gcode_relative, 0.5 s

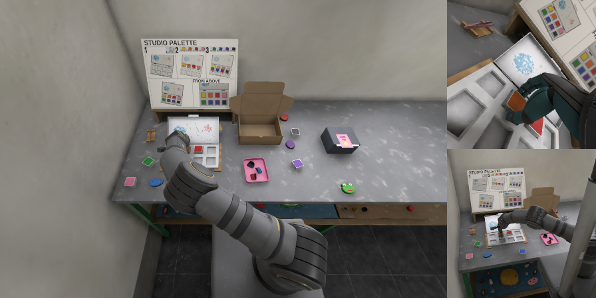R 531 323 29, 0 0 -100, 100 -2 0, 43, tips 13 11 105, 18 66 105, 4 67 106. Base. Head -1 54. Camera 13 158 732, 59 -2 -81, -2 -100 0

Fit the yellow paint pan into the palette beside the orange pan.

G91 G1 X11.7 Y-49.9 Z41.4 A2.6 B-2.9 C3.3 S48.4
M100 (thumb) -0.2 -1.7 0.0
M100 (index) -1.0 2.9 0.0
M100 (middle) -0.1 2.6 0.1
